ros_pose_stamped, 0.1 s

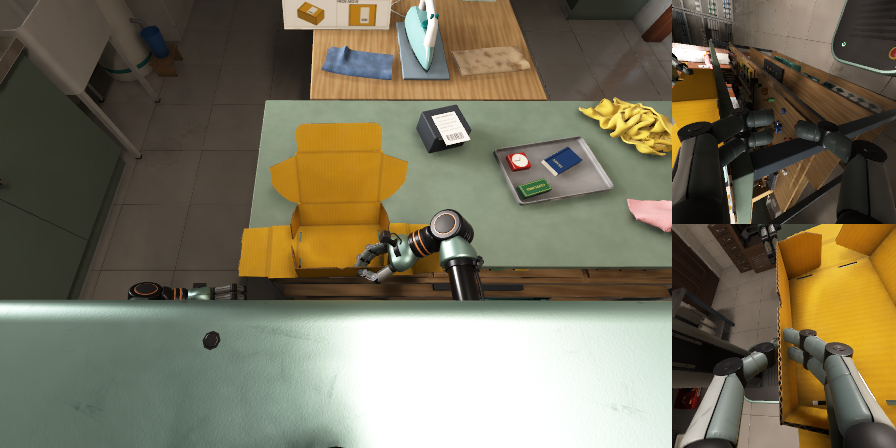R 309 -64 909, -18 75 -64, 97 2 -26, 0, tips 0 -6 144, 12 6 145, -12 10 145. L 259 250 795, 13 -85 -50, -13 49 -86, 20, tips 0 20 130, 12 -17 130, -12 -18 131. Base. Head 0 66. Camera 111 1 1628, 41 0 -91, 0 -100 0
right_pose: {position: {x: 0.3089, y: -0.0635, z: 0.9091}, orientation: {x: -0.671, y: -0.607, z: -0.203, w: 0.375}}
right_gripper: {position: 0.0000}
right_thumb: {thumb_x: 0.0000, thumb_y: -0.0063, thumb_z: 0.1444}
right_index: {index_x: 0.0115, index_y: 0.0058, index_z: 0.1454}
right_middle: {middle_x: -0.0115, middle_y: 0.0099, middle_z: 0.1454}
left_pose: {position: {x: 0.2590, y: 0.2505, z: 0.7949}, orientation: {x: -0.090, y: 0.862, z: -0.498, w: 0.023}}
left_gripper: {position: 0.0203}
left_thumb: {thumb_x: 0.0000, thumb_y: 0.0197, thumb_z: 0.1297}
left_index: {index_x: 0.0115, index_y: -0.0174, index_z: 0.1304}
left_middle: {middle_x: -0.0115, middle_y: -0.0180, middle_z: 0.1306}
base: {forward: 0.0000, left: 0.0000, turn_left: 0.000}
head: {pan: 0.002, tilt: 1.150}

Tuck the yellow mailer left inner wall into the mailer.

right_pose: {position: {x: 0.3083, y: -0.0630, z: 0.9074}, orientation: {x: -0.671, y: -0.607, z: -0.203, w: 0.375}}
right_thumb: {thumb_x: 0.0000, thumb_y: 0.0197, thumb_z: 0.1283}
right_index: {index_x: 0.0115, index_y: -0.0149, index_z: 0.1336}
right_middle: {middle_x: -0.0115, middle_y: -0.0130, middle_z: 0.1334}
left_pose: {position: {x: 0.2579, y: 0.2502, z: 0.7814}, orientation: {x: -0.090, y: 0.864, z: -0.496, w: 0.023}}
left_thumb: {thumb_x: 0.0000, thumb_y: 0.0197, thumb_z: 0.1296}
left_index: {index_x: 0.0115, index_y: -0.0177, index_z: 0.1306}
left_middle: {middle_x: -0.0115, middle_y: -0.0184, middle_z: 0.1306}
head: {pan: 0.004, tilt: 1.150}
